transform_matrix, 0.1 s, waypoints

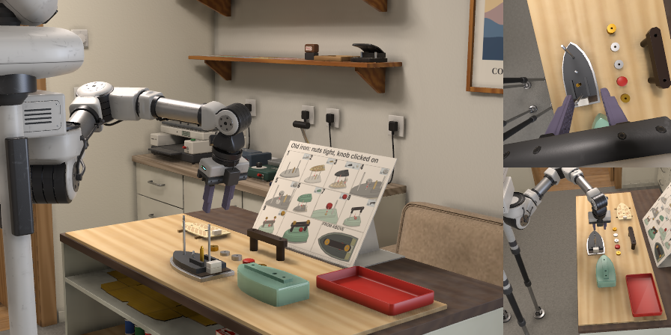R 655 15 175, 0 33 -95, 100 0 0, 44. Base. Camera -355 -1483 580, 59 79 -17, 80 -60 0
matrix: 0.003 1.000 0.004 0.655 0.945 -0.004 0.326 0.015 0.326 0.003 -0.945 0.175; gripper: 0.044
base: 0.000 0.000 0.000

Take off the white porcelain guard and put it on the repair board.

matrix: 0.004 1.000 -0.002 0.629 0.944 -0.003 0.331 -0.014 0.331 -0.003 -0.944 0.153
